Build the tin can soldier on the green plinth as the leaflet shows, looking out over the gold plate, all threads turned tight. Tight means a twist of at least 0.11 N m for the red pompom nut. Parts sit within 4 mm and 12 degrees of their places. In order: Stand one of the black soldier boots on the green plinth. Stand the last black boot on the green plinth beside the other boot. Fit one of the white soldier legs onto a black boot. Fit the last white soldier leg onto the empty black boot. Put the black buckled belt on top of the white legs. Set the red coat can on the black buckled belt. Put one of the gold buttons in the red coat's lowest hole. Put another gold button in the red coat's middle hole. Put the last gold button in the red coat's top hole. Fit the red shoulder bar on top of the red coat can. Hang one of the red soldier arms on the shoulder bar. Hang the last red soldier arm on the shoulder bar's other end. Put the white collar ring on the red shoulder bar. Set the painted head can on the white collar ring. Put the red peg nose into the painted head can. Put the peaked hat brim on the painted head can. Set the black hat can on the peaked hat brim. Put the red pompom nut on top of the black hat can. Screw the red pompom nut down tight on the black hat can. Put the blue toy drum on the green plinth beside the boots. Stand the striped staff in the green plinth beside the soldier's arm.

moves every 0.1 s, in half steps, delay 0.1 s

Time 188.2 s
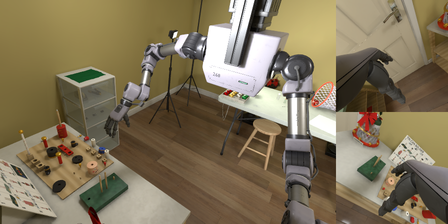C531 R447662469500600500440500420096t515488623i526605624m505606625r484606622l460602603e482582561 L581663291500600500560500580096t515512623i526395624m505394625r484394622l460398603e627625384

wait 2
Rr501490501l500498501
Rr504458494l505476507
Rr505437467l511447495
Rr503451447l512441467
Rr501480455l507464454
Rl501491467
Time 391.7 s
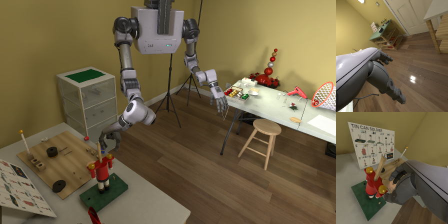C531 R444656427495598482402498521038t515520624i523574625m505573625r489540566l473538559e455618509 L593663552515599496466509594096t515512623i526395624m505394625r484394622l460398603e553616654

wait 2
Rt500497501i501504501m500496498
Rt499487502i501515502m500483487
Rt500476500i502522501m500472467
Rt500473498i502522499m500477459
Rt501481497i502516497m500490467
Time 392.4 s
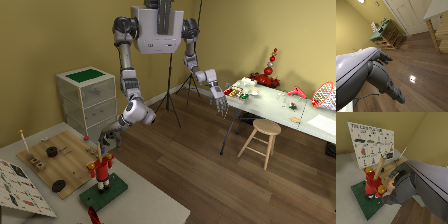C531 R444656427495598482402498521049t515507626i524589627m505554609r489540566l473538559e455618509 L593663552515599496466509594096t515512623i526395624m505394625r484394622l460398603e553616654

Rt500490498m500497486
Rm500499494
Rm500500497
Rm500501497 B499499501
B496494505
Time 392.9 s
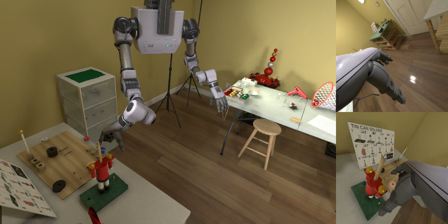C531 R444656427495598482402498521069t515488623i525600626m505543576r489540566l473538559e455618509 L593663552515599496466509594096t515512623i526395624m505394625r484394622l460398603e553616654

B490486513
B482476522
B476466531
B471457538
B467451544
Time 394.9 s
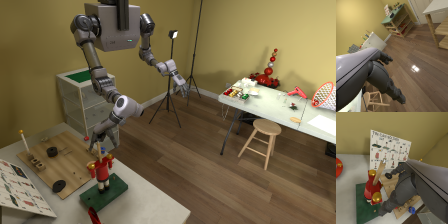C531 R436656427501598482401498486069t515488623i525600626m505544574r489540566l473538559e418618508 L532663596515599501436509576096t515512623i526395624m505394625r484394622l460398603e459616677

R457520515t500506502i500496500
R431534532504498500500t500509501i500494499
R418542545508492500500t500511500i500496498
R418540543524474503500t500511499i500497498
R435534536540458503500t500510494i500496497
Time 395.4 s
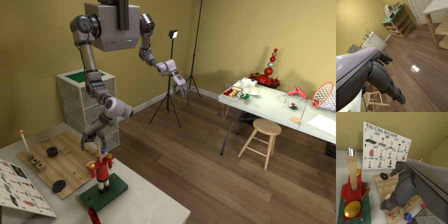C531 R420664435502599487402499481053t515500624i525591626m505544574r489540566l473538559e405626514 L532663596515599501436509576096t515512623i526395624m505394625r484394622l460398603e459616677

R445528526544450503500t500510490i499493493
R447528528546448504500t500510486i499491489
R449526528546448502500t500503493i500494490
R453524526544448500500t500503494i500496493
R455526526544446498500t500501499i500499500
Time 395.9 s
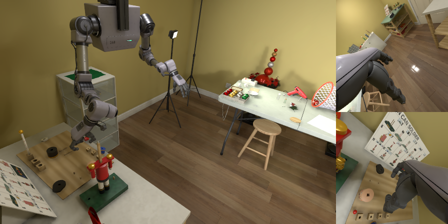C531 R405671444496596528421514440033t515513611i524580614m505544574r489540566l473538559e387630516 L532663596515599501436509576096t515512623i526395624m505394625r484394622l460398603e459616678

R455528526542444497500t500506498i499495500m500500498r500500499l500500499
R455526526540444495500t500501500i500499500m500499500r500500501l500500501
R457526529540444493500t500504499i500495497m500500499r500500499l500500499
R455526530538444493500t500498499i500501497m500500501r500500501l500500501
R459526531536444493500
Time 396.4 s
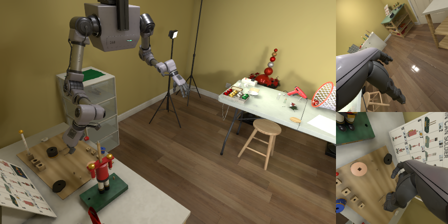C531 R391679454474578557466548419026t516518609i523575611m505543573r489540566l473538559e370629516 L532663596515599501436509576096t515512623i526395624m505394625r484394622l460398603e459616678

R457526533536442491500
R457524533534442489500
R459524531532444487500
R459524533533442485500
R457524535531442485500
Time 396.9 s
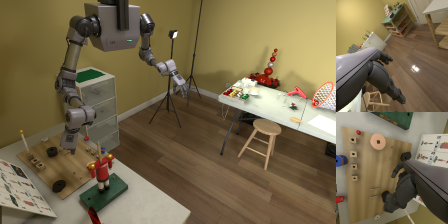C531 R378685463448563558515573434030t515516608i524577610m505543574r489540567l473538560e357626519 L532663596515599501436509576096t515512623i526395624m505394625r484394622l460398603e459616677

R455524536531440483500
R455524538531440483500
R455522538529440481500
R455520538527440479500
R453520538525440479500
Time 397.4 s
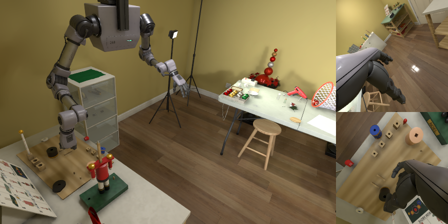C531 R365691473430560539555580476030t515516608i524577610m505543574r489540567l473538560e344622523 L532663596515599501436509576096t515512623i526395624m505394625r484394622l460398603e459616677

R451520540525440477500
R449522542525440475500
R447520542523440475500
R449520540519442475500
R447520542519442473500
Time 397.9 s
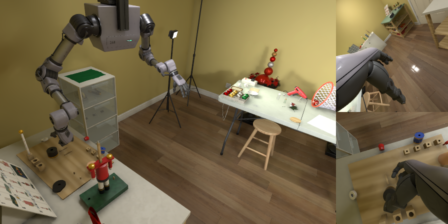C531 R352697483430571511570565529030t515516608i524577610m505543574r489540567l473538560e329613527 L532663596515599501436509576096t515512623i526395624m505394625r484394622l460398603e459616678

R445518542519442471500
R440518544519442469500
R440520544517442467500
R436520546515444466500
R434520548515444464500
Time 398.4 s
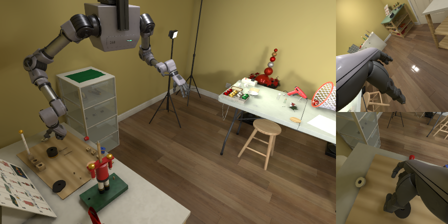C531 R336703495454588491556537574030t515516608i524577610m505543574r489540567l473538560e315599529 L532663596515599501436509576096t515512623i526395624m505394625r484394622l460398603e459616678

R434518546513446464500
R434518546511450466500
R436516544509458470500
R447514538507466474500
R465518525503478484500
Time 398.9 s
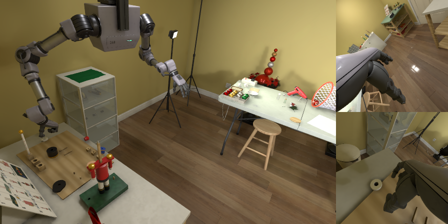C531 R322708506484598487529517594030t515516608i524577610m505543574r489540567l473538560e310591530 L532663596515599501436509576096t515512623i526395624m505394625r484394622l460398603e459616678

R482524511502490494500
R494518504502496498500
hold
hold
hold
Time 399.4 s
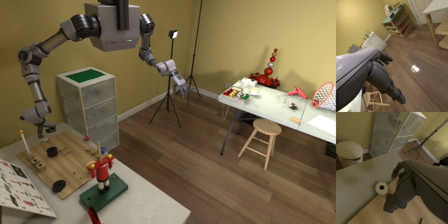C531 R318712508491599487522514596030t515516608i524577610m505543574r489540567l473538560e311593532 L532663596515599501436509576096t515512623i526395624m505394625r484394622l460398603e459616677

hold
hold
R496514500498500500500
R490528498
R486538498
R484540495
